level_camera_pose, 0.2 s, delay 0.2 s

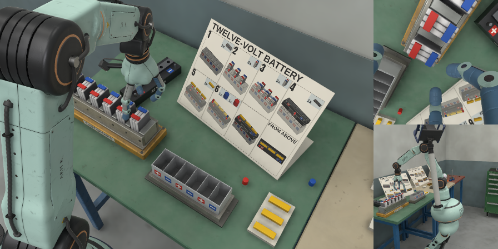R -115 754 652, 1 100 0, 55 0 84, 70, tips 0 -80 146, 21 12 147, -21 12 147. Base. Camera 938, 0 80 59, 100 -1 0
R471688413501600500555500584070t500500500i500500500m500500500 B500500500

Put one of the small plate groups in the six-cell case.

R471691414500600500556500583070t500501500i500500501m500500501
